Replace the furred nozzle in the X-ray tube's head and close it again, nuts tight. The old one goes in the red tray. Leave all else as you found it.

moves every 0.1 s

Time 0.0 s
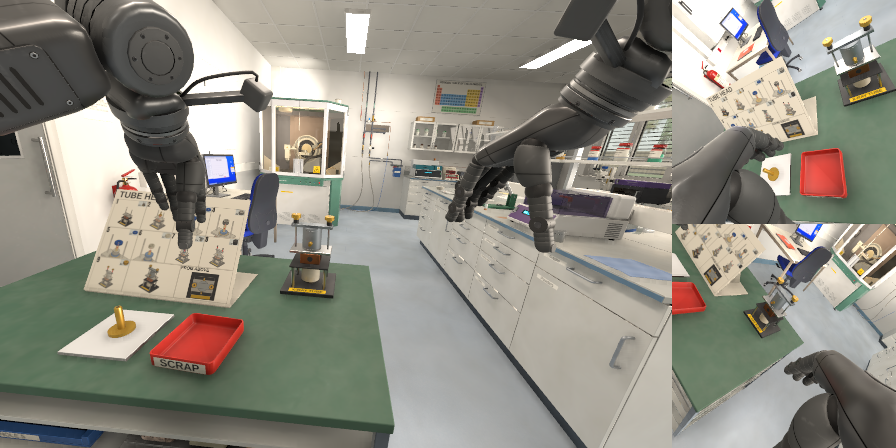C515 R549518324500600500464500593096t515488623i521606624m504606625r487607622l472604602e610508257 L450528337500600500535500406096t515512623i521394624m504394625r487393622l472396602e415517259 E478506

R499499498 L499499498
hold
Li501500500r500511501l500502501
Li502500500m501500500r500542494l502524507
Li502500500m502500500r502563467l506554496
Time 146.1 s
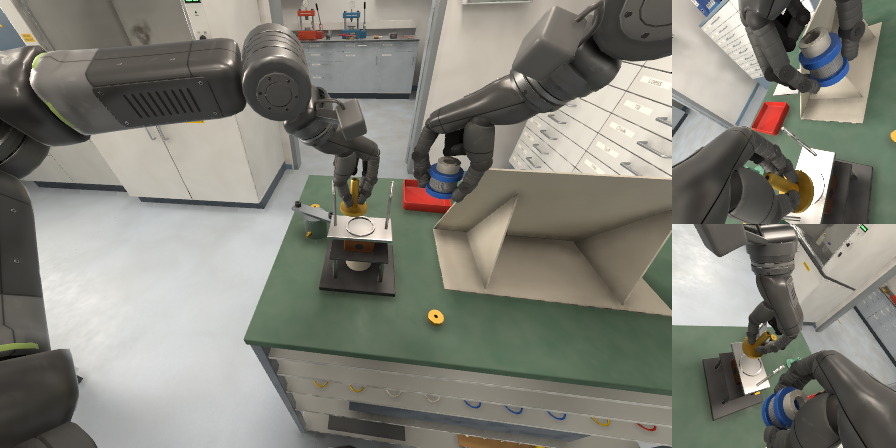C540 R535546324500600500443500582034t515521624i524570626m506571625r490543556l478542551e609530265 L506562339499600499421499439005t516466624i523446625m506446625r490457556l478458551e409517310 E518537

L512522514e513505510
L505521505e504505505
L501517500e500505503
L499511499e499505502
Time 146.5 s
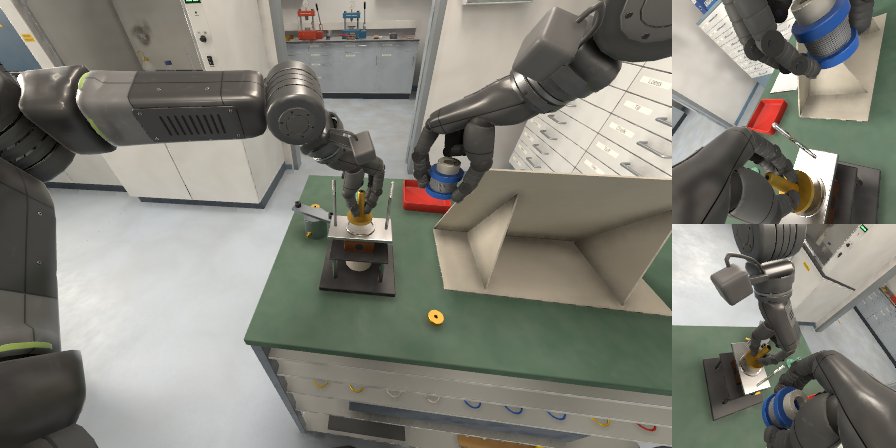C540 R535547324500600500443500582034t515521624i524570626m506571625r490543556l478542551e609530265 L510571343499600500421499439005t516466624i523446625m506446625r490457556l478458551e413520313 E518537

L499504499501501500500
L500500499
hold
hold
L501502498501499498500t499489497i499504499m499508497
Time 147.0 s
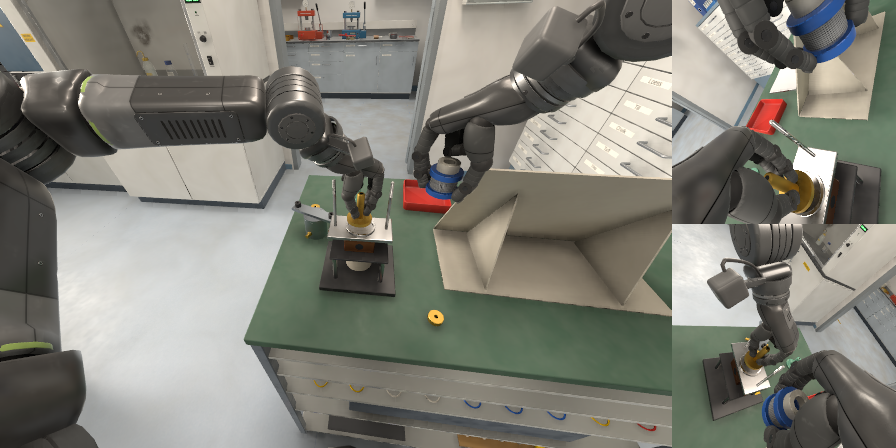C540 R535546324500600500443500582034t515521624i524570626m506571625r490543556l478542551e609530265 L509571343499600500420500440005t516466624i523446625m506446625r490457556l478458551e413520313 E518537

L502505498502499497500
L501508498
L501508498501500499500
L500507498
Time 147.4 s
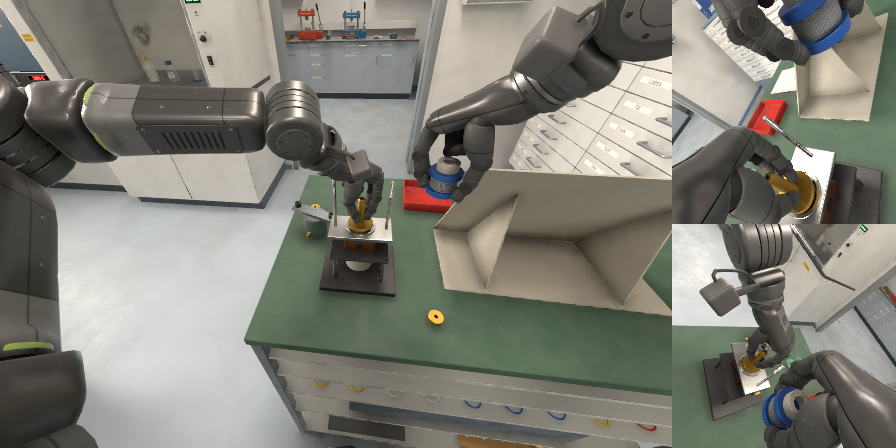C540 R535546324500600500443500582034t515521624i524570626m506571625r490543556l478542551e609530265 L510574343502600502421503439005t516466624i523446625m505446626r490457556l478458551e412522313 E518537

L501505498
L500502499
hold
Lt498488496m500507495
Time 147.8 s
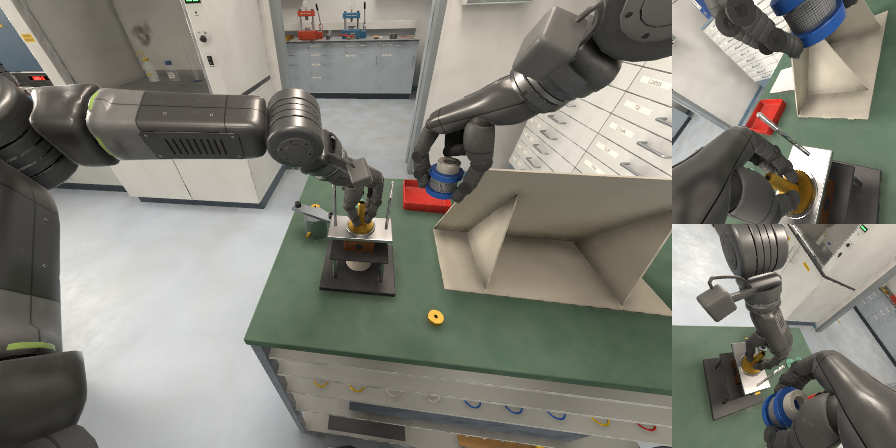C540 R535546324500600500443500582034t515521624i524570626m506571625r490543556l478542551e609530265 L510576343502600502421503439005t516466624i523446625m505446626r490457556l478458551e412522314 E518537

hold
hold
L500500499t499494498i500502499m500504498
Lt501500500i500500501m500501500
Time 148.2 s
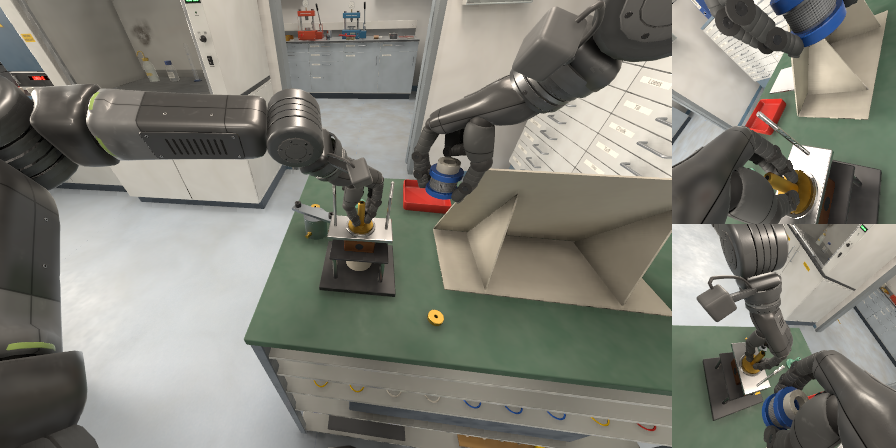C540 R535546324500600500443500582034t515521624i524570626m506571625r490543556l478542551e609530265 L510576343502600502421503439007t516467624i524446626m506445625r490457556l478458551e412522314 E518537

Lt500501500i500499500m500500501
Lt500502500i500498500m500499500
Lt500502500i500497499m500498500
Lt500503500i500497500m500497500
Lt500507500i500490500m500488500r500500503l500502502
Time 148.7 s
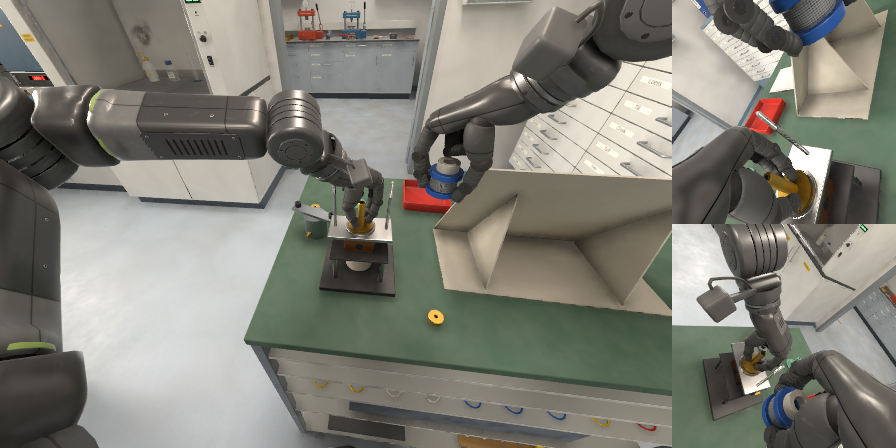C540 R535547324500600500443500582034t515521624i524570626m506571625r490543556l478542551e609530265 L510576343502600502421503439013t515470624i524442625m506442626r490457556l478458551e412522314 E518537

Lt500507500i500489500m500488500r500501504l501503503
L500498499t500504500i500491500r500503505l500502505
Lr500502505
Lm501499500r500500504l500500502
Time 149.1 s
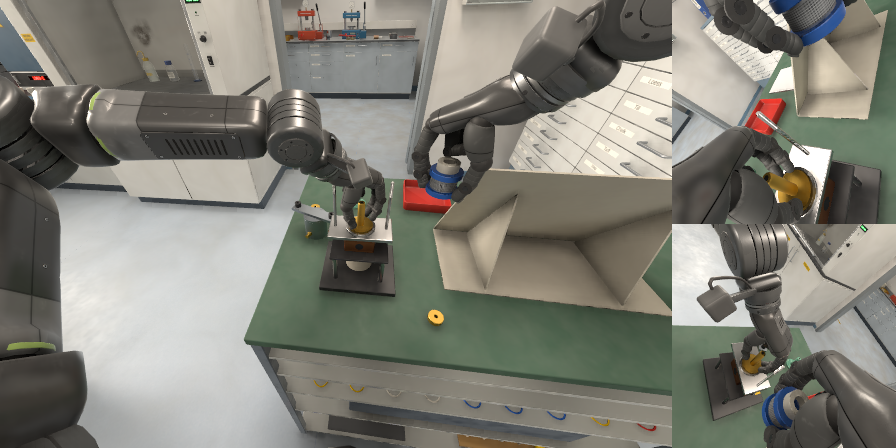C540 R535546324500600500443500582034t515521624i524570626m506571625r490543556l478542551e609530265 L510576343502600502421503439029t515475624i524432625m506431625r490460562l478461556e412522314 E518537

Rt500511498i500494499 Lt500499500r500499503l501500502
Lr500500502
Lr500500502l501500502
Ll500500502
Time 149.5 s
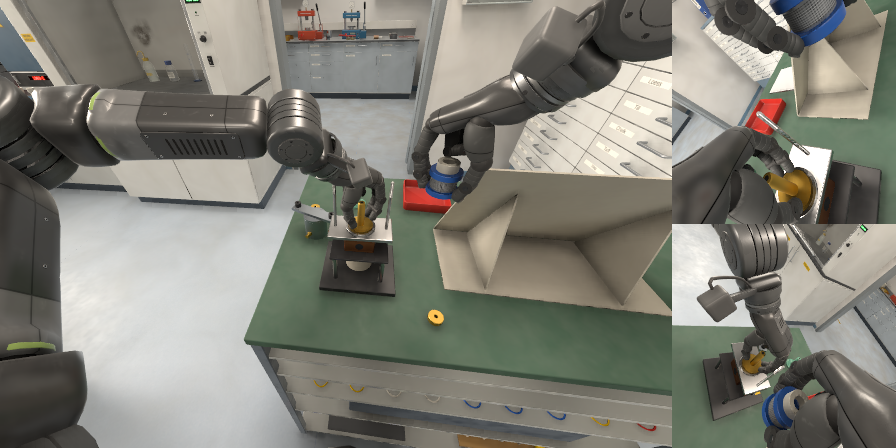C540 R535546324500600500443500582034t515521624i525569626m506571625r490543556l478542551e609530265 L510576343502600502421503439028t515475624i524432625m507431625r490459566l479461559e412522314 E518537

Lr500500501
L500494499
L500487499
L500477499
L501470498e502488495
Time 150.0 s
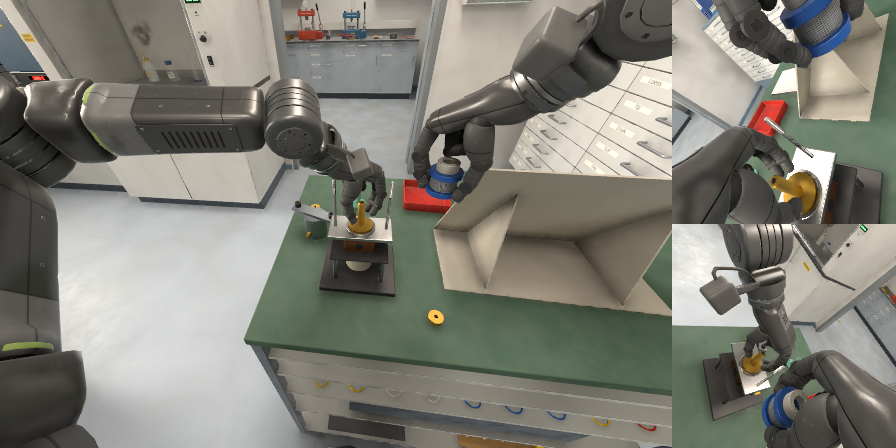C540 R535546324500600500443500582034t515521624i525569626m506571625r490543556l478542551e609530265 L510572343502600502421503439028t515475624i524432625m507431625r490459566l478461559e412521313 E518537

L501464498e502486494
L500462499e503486494
L500463499e502488494
L500464499e502488494
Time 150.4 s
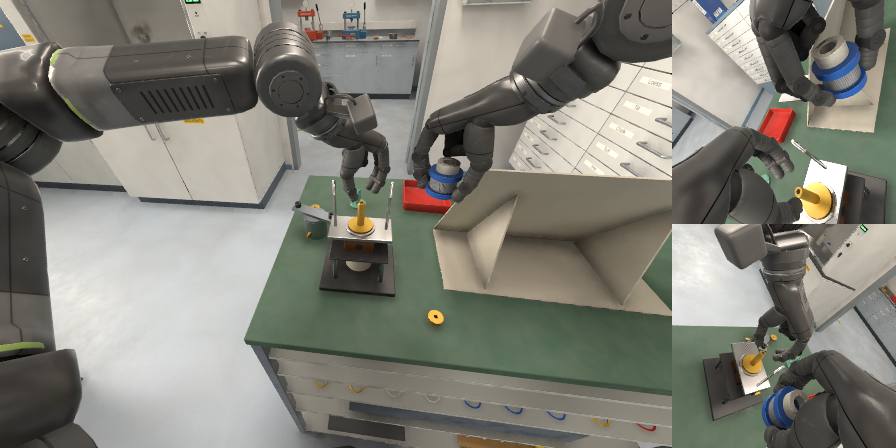C540 R535547324500600500443500582034t515521624i525569626m506571625r490543556l478542551e609530265 L510559343502600502421503439028t515475624i524432625m507431625r490459566l478461559e412516311 E518537

L501471503
L502481510
L502500523
L502517538500501500500
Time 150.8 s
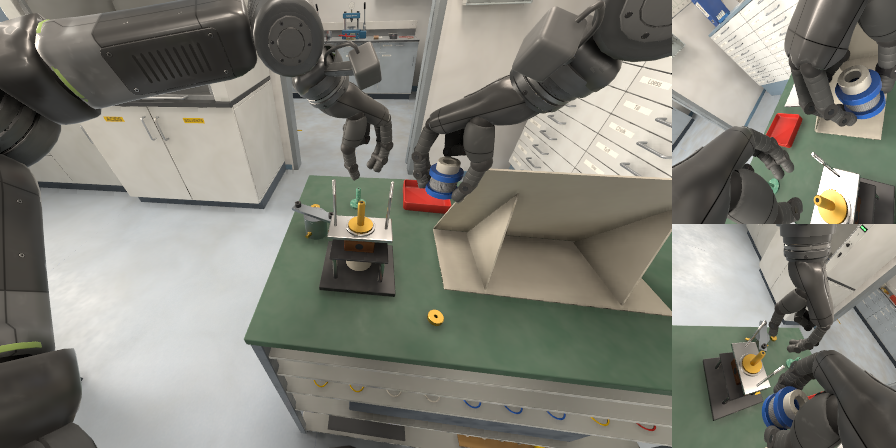C540 R535546324500600500443500582034t515521624i525569626m506571625r490543556l478542551e609530265 L511551347502600502421503439028t515475624i524432625m507431625r490459566l478461559e415514311 E518537

R499499500 L496533550500502501500
R496497500 L486543553499503501500e503527515
R491496499 L472547548
R484495498 L458549539500502501500
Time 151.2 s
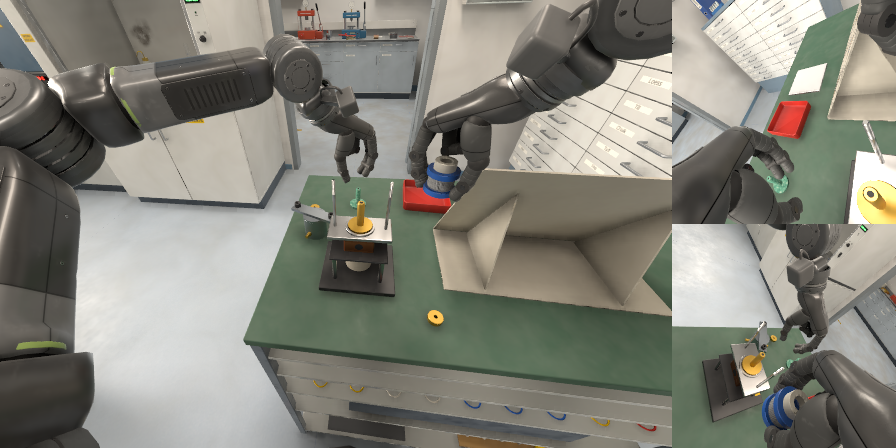C540 R534546324500600500443500582034t515521624i525569626m506571625r490543556l478542551e607529265 L508564364501600501419501442028t515475624i524432625m507431625r490459566l478461559e416524316 E518537

R477497499500499500500t502511498 L449546527500502501500
R471500501 L447541515500502501500e469527493
R468504503 L455534507e472519490
R466507505500499500500 L471525502500501500500
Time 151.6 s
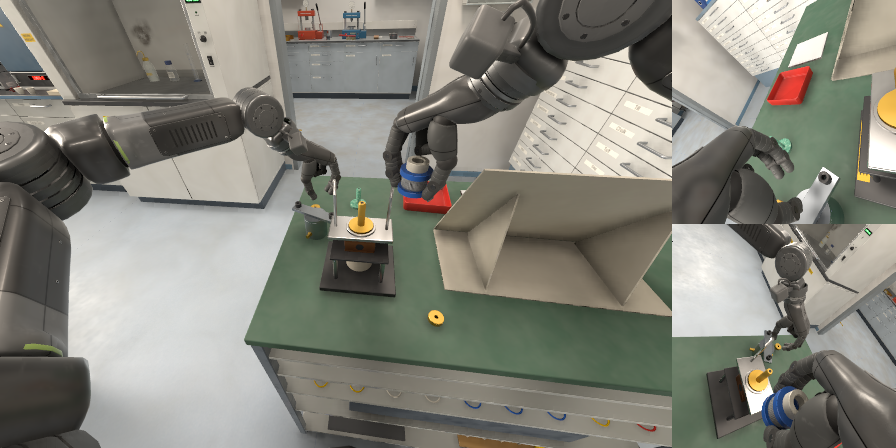C540 R525546325500600500442500581034t516521624i525570626m506571625r490543556l478542551e602528270 L489582374500600500418500443028t515475624i524432625m507431625r490459566l478461559e405535314 E518537

R469508509 L487516500
R474510513501499500500
R482512519e482503513 L501501499
R486514523501499501500e483504512
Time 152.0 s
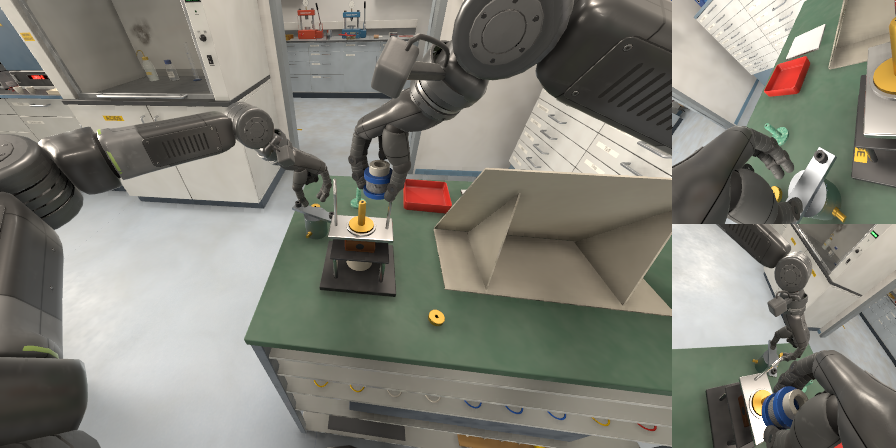C540 R513551330501600500441500581034t516521624i525570626m506571625r490543556l478542551e593528277 L484587375500600500417500444028t515475624i524432625m507431625r490459566l478461559e403537313 E518537

R491514526e486508511
R494516526500499500500
R498516521500499500500
R500517513
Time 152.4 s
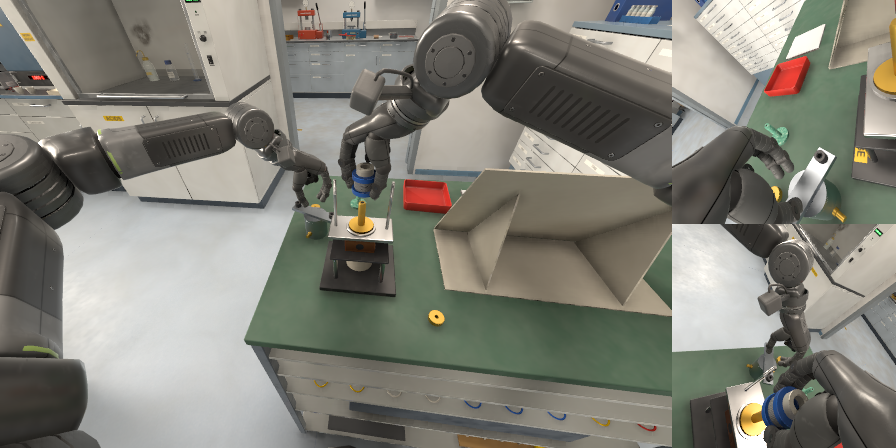C540 R510557341500600500440501580034t516521624i525570626m506571625r490543556l478542551e588531281 L484588375500600500417500444028t515475624i524432625m507431625r490459566l478461559e403537313 E518537

R500514506
R500510501
R500506499
hold
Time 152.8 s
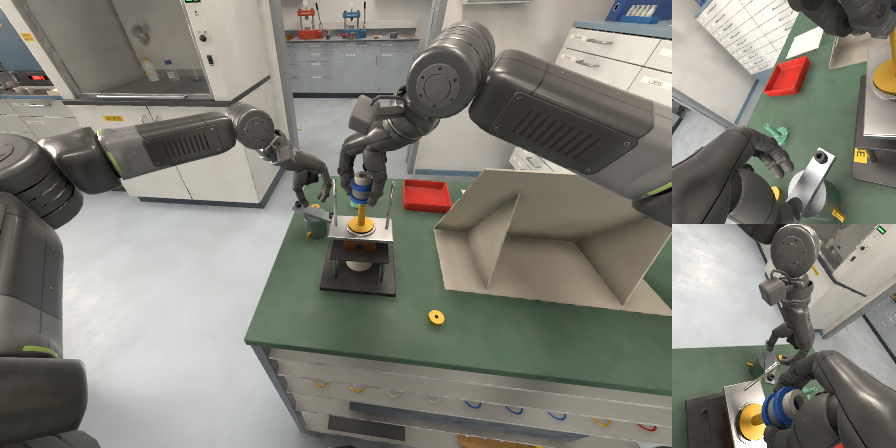C540 R510562342500600500440500580034t516521624i525570626m506571625r490543556l478542551e588534282 L484587375500600500417500444028t515475624i524432625m507431625r490459566l478461559e403537313 E518537

hold
hold
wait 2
R502498498
hold
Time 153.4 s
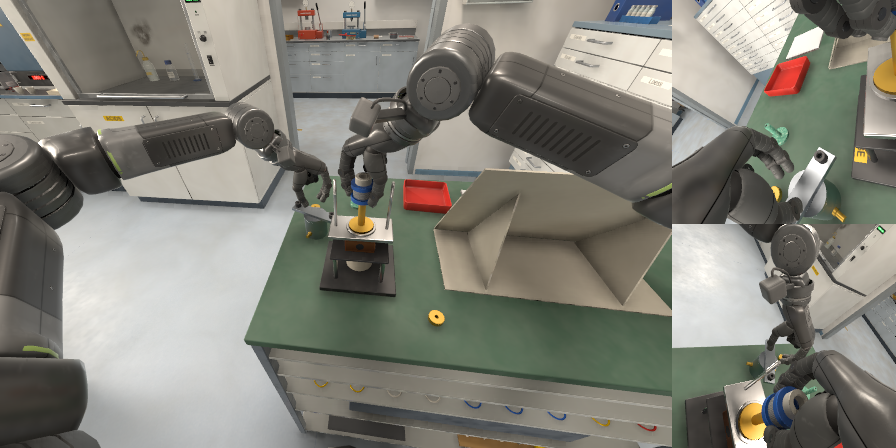C540 R510562342500600500440500580034t516521624i525570626m506571625r490543556l478542551e588535282 L484588375500600500417500444028t515475624i524432625m507431625r490459566l478461559e403537313 E518537

hold
hold
R500502498501500500500
R500505498
R500510498501500500500
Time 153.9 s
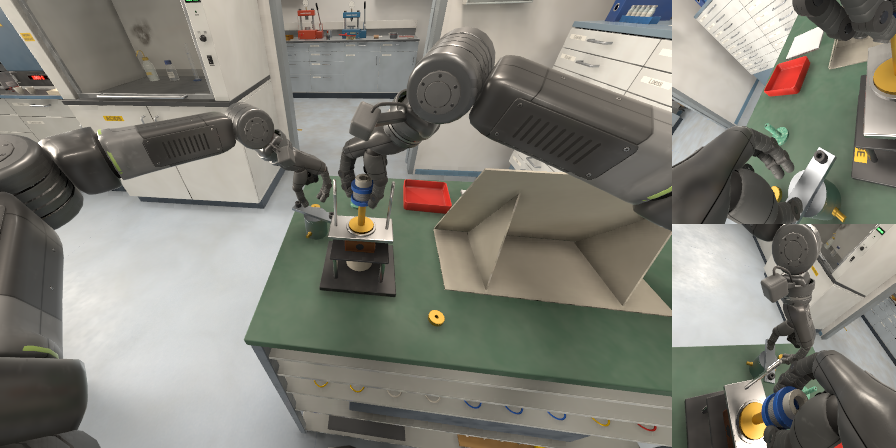C540 R510563342500600501440500580034t516521624i525570626m506571625r490543556l478542551e589535282 L484588375500600500417500444028t515475624i524432625m507431625r490459566l478461559e403537313 E518537

R501512499
R501515499
R501515499
R500515498
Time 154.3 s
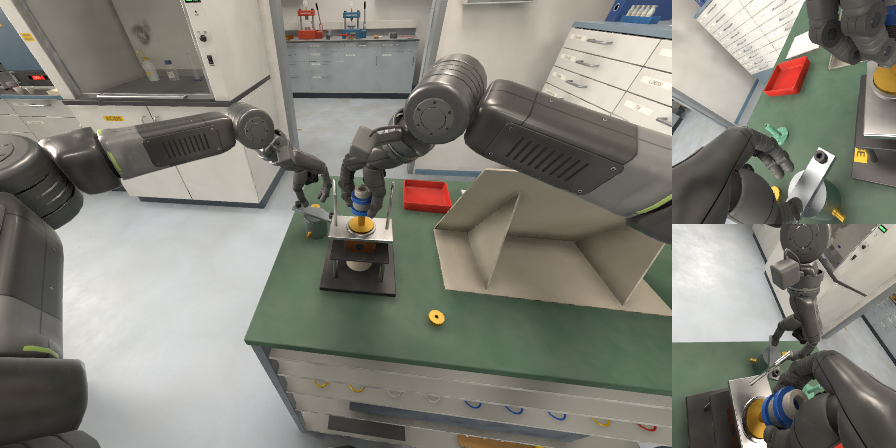C540 R510569342500600501440499580034t516521624i525570626m506571625r490543556l478542551e590538282 L484588375500600500417500444028t515475624i524432625m507431625r490459566l478461559e403537313 E518537

R501514499
R501514498e502506500
R501514499e502506500
R501511499t500511498i498494498e501504500
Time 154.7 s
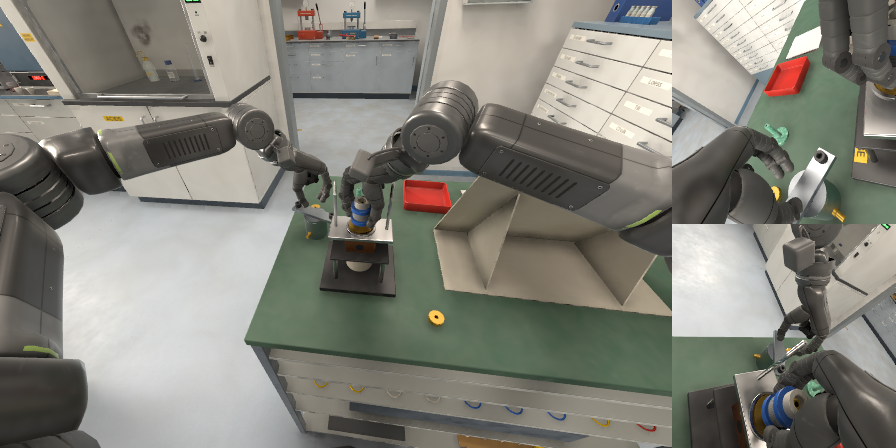C540 R510575342500600501440499580034t516521624i525570626m506571625r490543556l478542551e591541282 L484588375500600500417500444028t515475624i524432625m507431625r490459566l478461559e403537313 E518537

R500508499
hold
R500501498
R501500498
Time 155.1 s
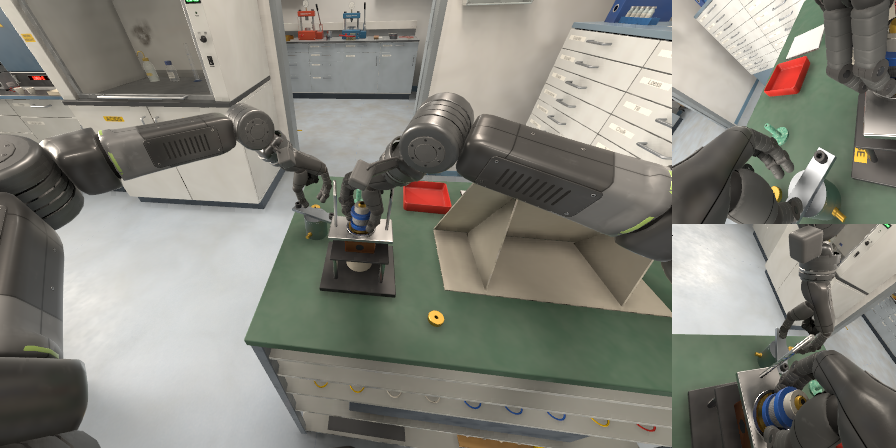C540 R510577343500600501440499580034t515521624i523570625m506571625r490543556l478542551e591542282 L484588375500600500417500444028t515475624i524432625m507431625r490459566l478461559e403537314 E518537

hold
hold
Rt500506499i500497499m500497499 L500505498t500506500i500494500m500495500
Rt501500500i500499500m500499500 L501513497500501500500t500511500i500489500m500489500
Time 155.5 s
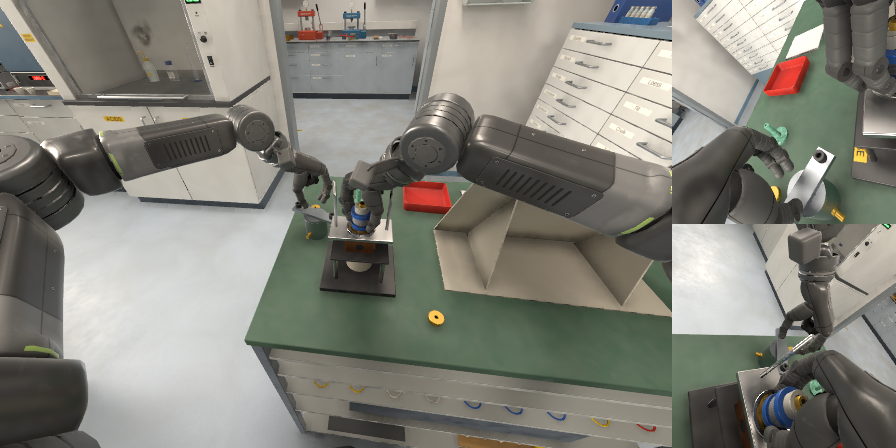C540 R510577343500600501440499580035t515521624i524570625m506571625r490543556l478542551e591542282 L484588375500600500417500444030t515476624i524430625m507430625r490459566l478461559e403537314 E518537

Rt500499500i500501500m500501500 L500525497t500516500i500484500m500485500
Rt500499500i500502500m500502500 L500531498t500515500i500485500m500485500
R501499499t500498500i500502500m500503500 L500528499
Rt500497500i500503500m500504501 L501520499
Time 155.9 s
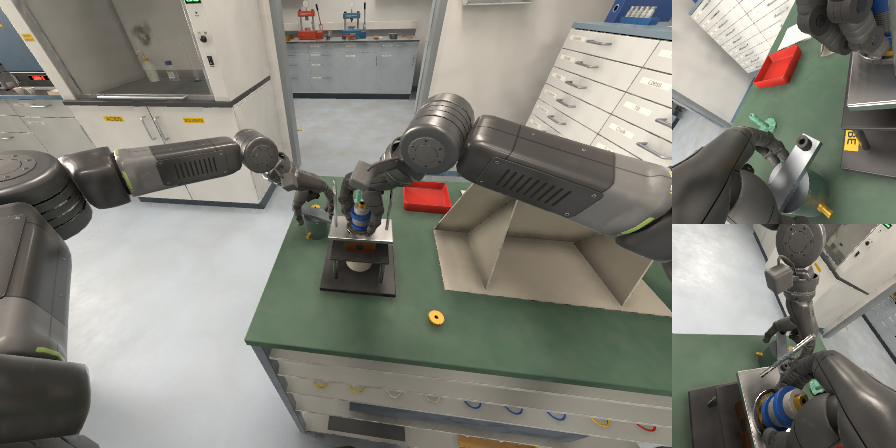C540 R510577343500600501440499580039t516518624i524572625m506573624r490543556l478542551e591542282 L484600375500600500417500445067t515494625i524412625m507412626r490459566l478461559e403542314 E518537

Rt500492500i500509500m500511501r500498504l500499503 L501509499t500502500
R500497498t500492500i500510500m500511500r500499504 L501503498
R500491498i500508500m500507500r500498507l501498506
R500484498l500499503
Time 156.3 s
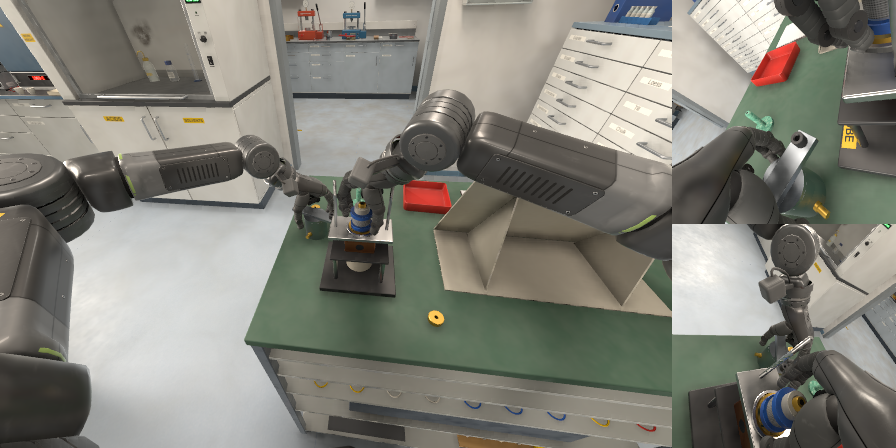C540 R510576342500600501440499580057t515511624i524582625m506583625r490541560l478540554e591542282 L484602374500600500417500445069t515495625i524411625m507411626r490459566l478461559e403543314 E518537

R501475499r500500503
R501468499r500500502l500500502
R501463499r500500502
R500463499
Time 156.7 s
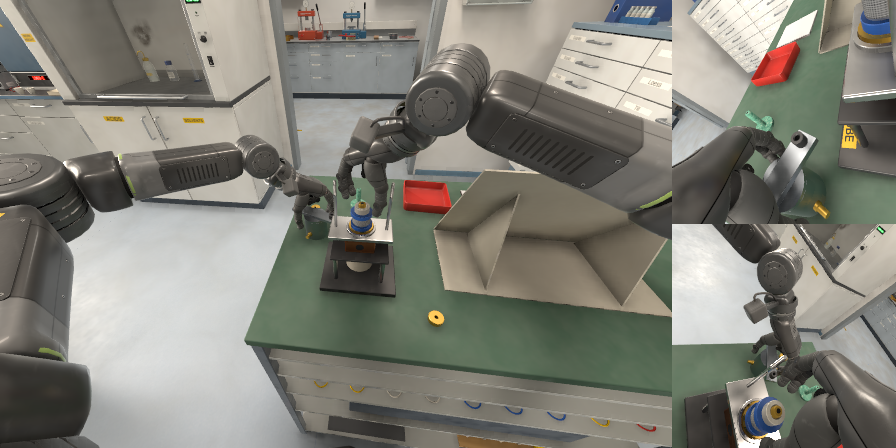C540 R510564343500600501440499580059t515510624i524583625m506584625r490541565l478540558e589537282 L484602374500600500417500445069t515495625i524411625m507411626r490459566l478461559e403543314 E518537

R500463498r500500502l501500502
R501465498e493480497
R503469494500499500500
R505476488500498500500
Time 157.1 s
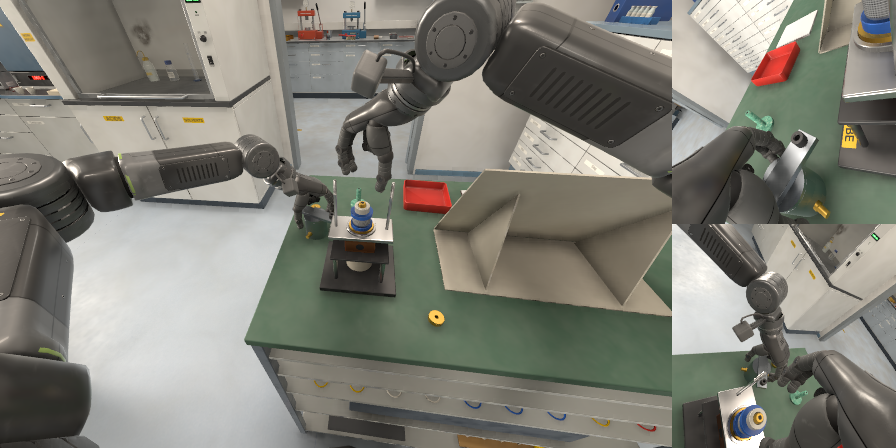C540 R510551341500600501439499579059t515510624i524583625m506584625r490541566l479540559e587529281 L484602374500600500417500445069t515495625i524411625m507411626r490459566l478461559e403543314 E518537

R510486475500496500500
R517496463500494500500
R524512458500490500500
R529528460500487500500
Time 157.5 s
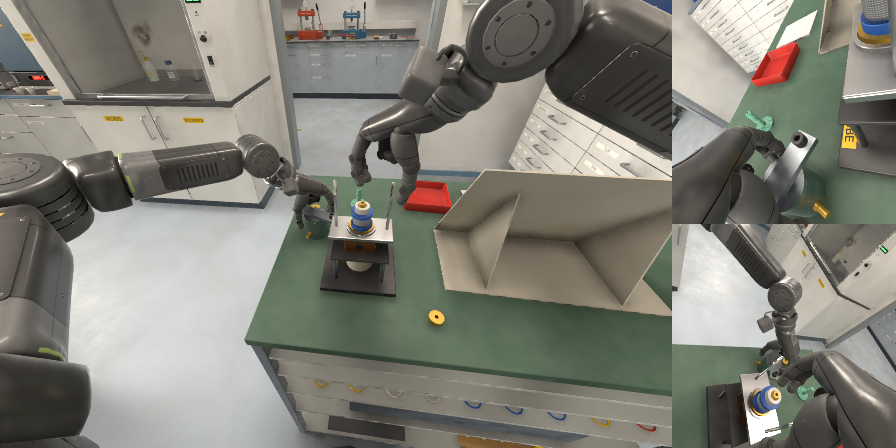C540 R517552329500600502432499573059t516510624i524583625m506584625r490541566l479540559e596530276 L484602374500600500417500445069t515495625i524411625m507411626r490459566l478461559e403543315 E518537

R532543467499484500500
R534551472499482500500e539541477
R534555478499482500500e535542475
R535557480499482500500e531542473
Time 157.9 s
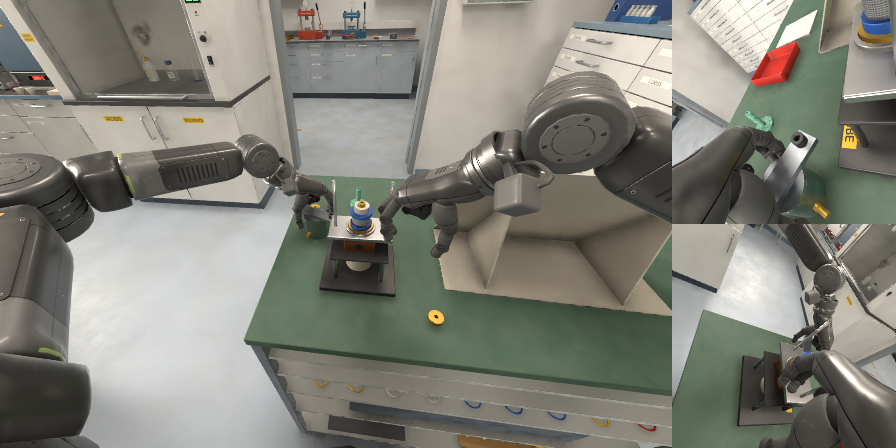C540 R529572318500600501417500555059t516510624i524583625m506584625r490541566l479540559e611545267 L484602374500600500417500445069t515495625i524411625m507411626r490459566l478461559e402543315 E518537

R535558480499483500500e528541470
R534557480499485500500
R529554481499489500500
R523550484500493500500
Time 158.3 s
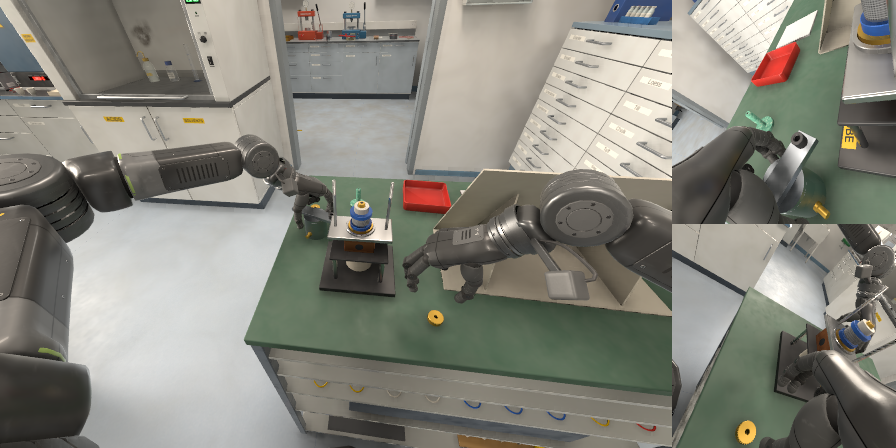C540 R541594311500600500408500539059t516510624i524583625m506584625r490541566l479540559e620560255 L484602375500600500417500445069t515495625i524411625m507411626r490459566l478461559e402543315 E518537

R514538490
R506525494
R501512498
R500505498
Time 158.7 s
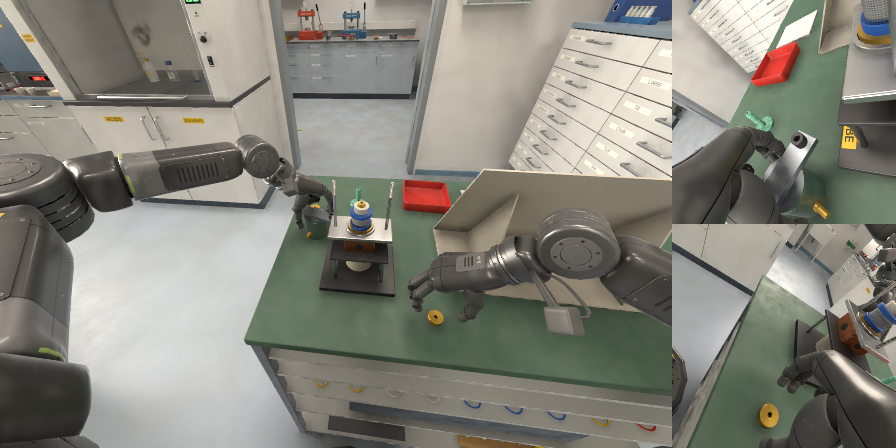C540 R544603310500600500407500538059t516510624i524583625m506584625r490541566l479540559e623566250 L484602375500600500417500445069t515495625i524411625m507411626r490459566l478461559e402543315 E518537

R500500499
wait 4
R500499500
hold
hold
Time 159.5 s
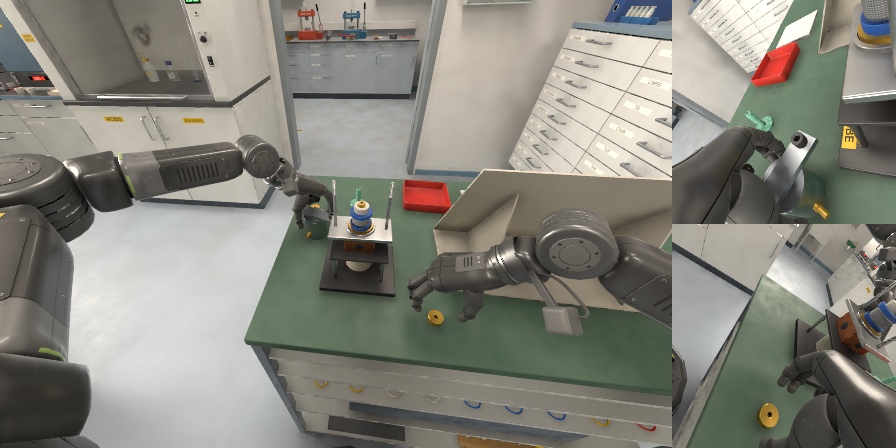C540 R544603310500600500408500538059t516510624i524583625m506584625r490541566l479540559e623566250 L484602375500600500417500445069t515495625i524411625m507411626r490459566l478461559e402543315 E518537

R500499499
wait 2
Lt500496500i500505500m500505500
hold
Lt500496500i500505500m500505500
Lt500496500i500505500m500505500
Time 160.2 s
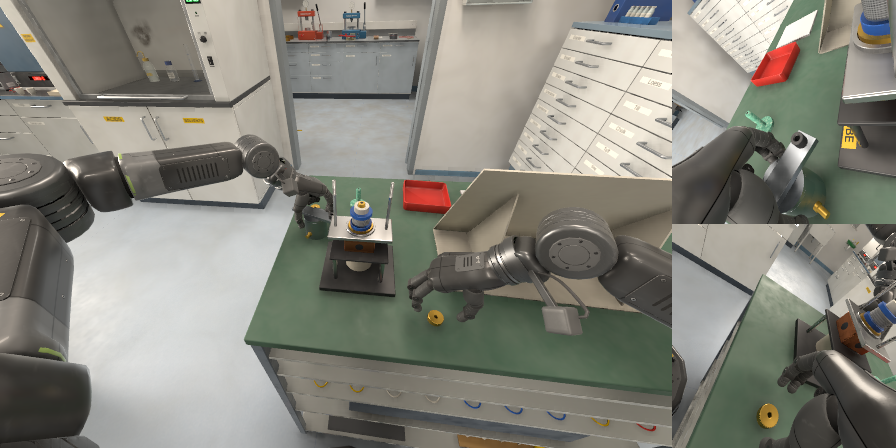C540 R544603310500600500408500538059t516510624i524583625m506584625r490541566l479540559e623566250 L484602375500600500417500445061t515492625i524416625m507416626r490459566l478461559e402543315 E518537

Lt500496500i500505500m500505500
Lt500496500i500505500m500505500
Lt500496500i500499500m500505500
Lt500494500i500502500m500503499
Lt501483498i499508499m499507498r500500497l501499498
Lt502473495i499514498m499512496
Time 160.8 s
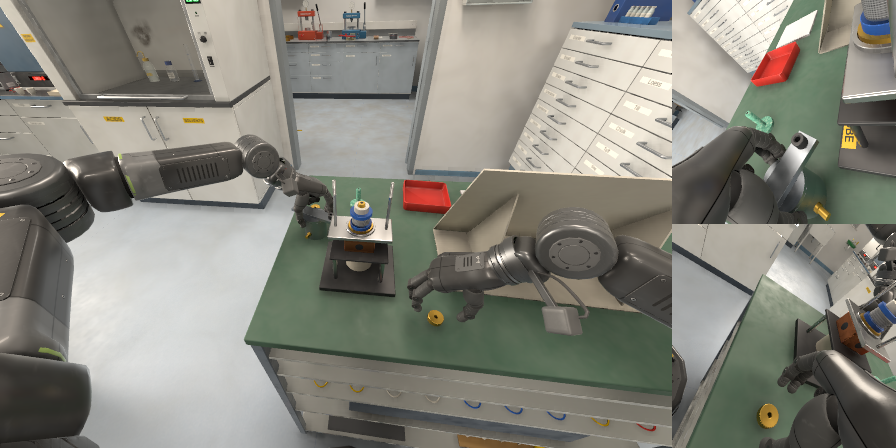C540 R544603310500600500407500538059t516510624i524583625m506584625r490541566l479540559e623566250 L484602375500600500417500445052t515488625i524420625m506421625r490459565l479461559e402543315 E518537

R500499499 L500496499t502471494i499514498m499514496r500500497l501500497
L500492499t502470494i499516498m500516496r500500497l500500498
L501485499r500500497l500500498
L502476499r500500497l500500498
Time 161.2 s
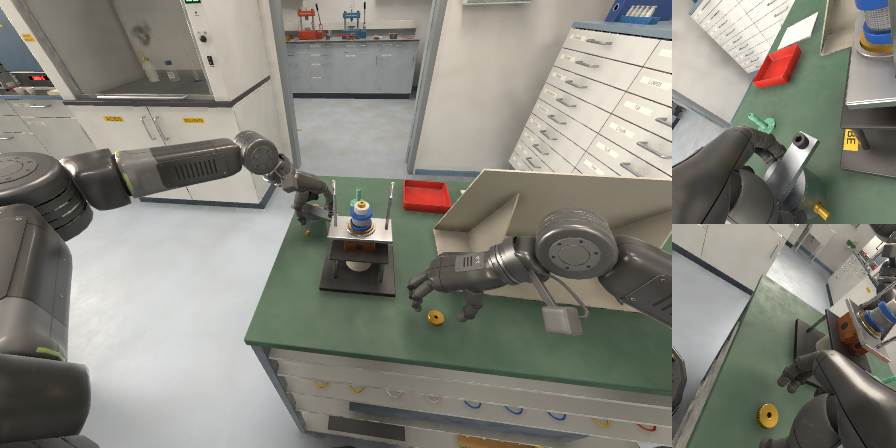C540 R544603310500600500408500538059t516510624i524583625m506584625r490541566l479540559e623566250 L484599374500600500417500445050t515487625i524421625m506422625r490459561l479460555e402543314 E518537

Re500501500 L506467498501498500500t502470493r500500497l500499498e504484500
L511461497501496500500e509478501
Re500497501 L518459496500494501500r500499497l500499498
L523459495500493501500
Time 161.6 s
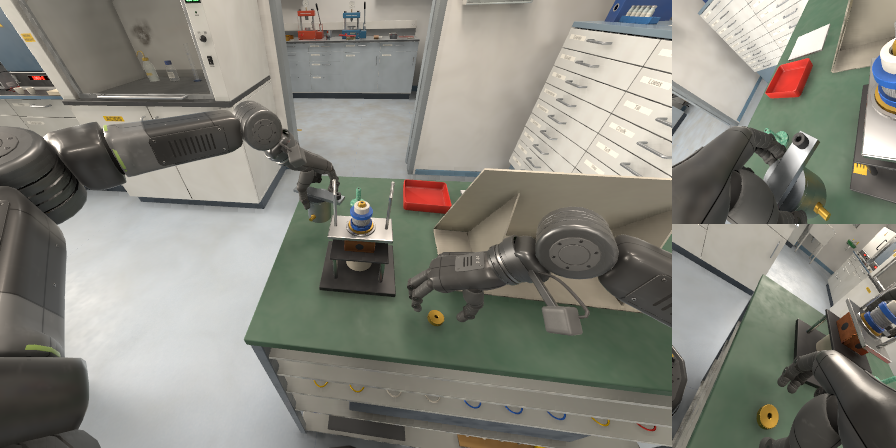C540 R543603310500600500407500538059t516510624i524583625m506584625r490541566l479540559e623566250 L489585374500600500420500440050t515487624i524421626m506422625r490459558l478459553e405535314 E518537

L525461494500492500500
L526462491500492500500r499499499l500499498
L526463488500491500500
L524464484500491500500
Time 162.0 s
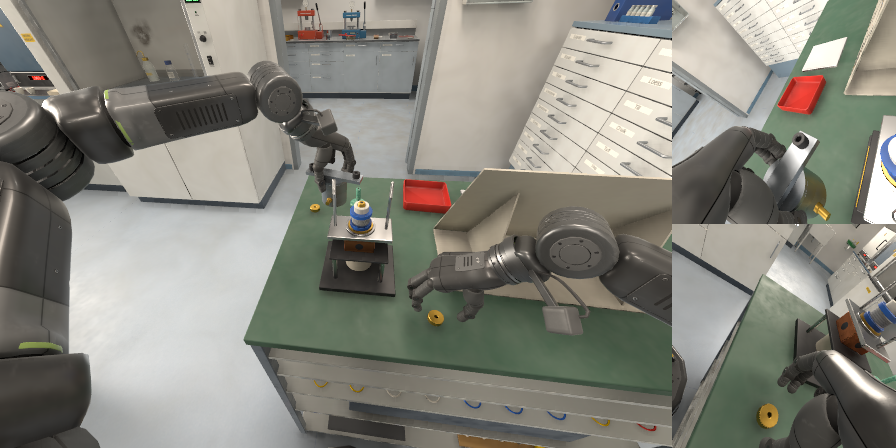C540 R543603310500600500407500538059t516510624i524583625m506584625r490541566l479540559e623565250 L498571370499600500427499431050t515487624i524421626m506422625r490458556l478458551e411527315 E518537

L523465481500491500500
L522465478500491500500e516474495
L520467475500491500500e515473493
L518469471500492500500e512474491
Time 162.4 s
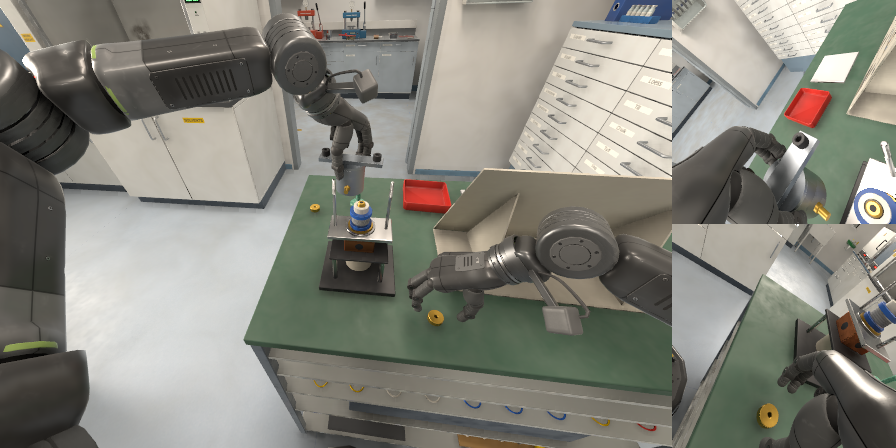C540 R543603310500600500407500538059t516510624i524583625m506584625r490541566l479540559e623565250 L506559362500600500436500423050t515487624i524421626m506422625r490458556l478458551e417518314 E518537

L513473467500493500500
L509477464500494500500
L504484464500495500500
L501491466500497500500
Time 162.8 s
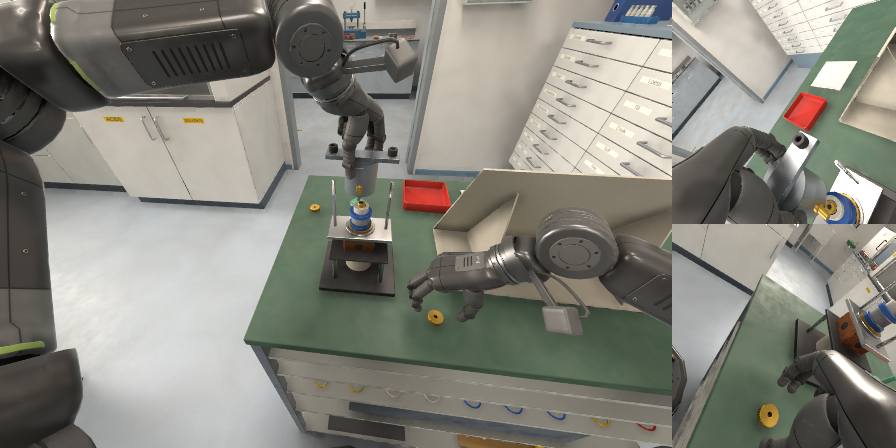C540 R543603310500600500408500538059t516510624i524583625m506584625r490541566l479540559e623565250 L510551349500600500442500418050t515487624i524421626m506422625r490458556l478458551e419510310 E518537

L500500474500498500500
L500507483
L499512492e498500499
L499512496
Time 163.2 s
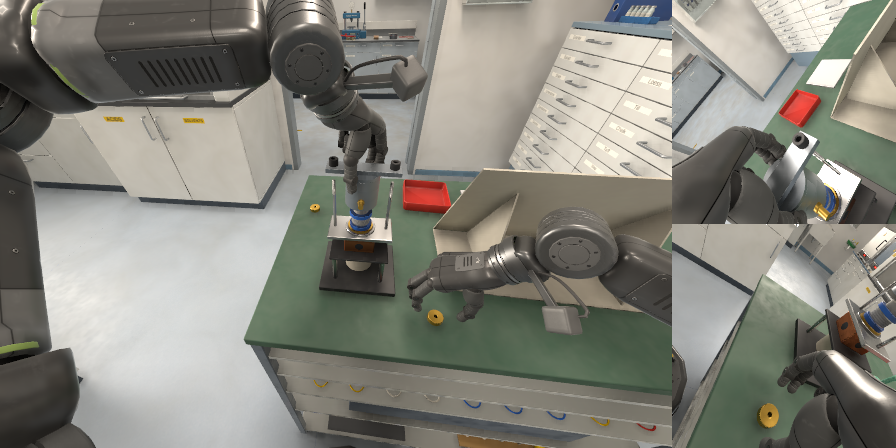C540 R543603310500600500407500538059t516510624i524583625m506584625r490541566l479540559e623565251 L510554343500600500443500418050t515487624i524421626m506422625r490458556l478458551e417509309 E518537

L499508498
hold
hold
hold
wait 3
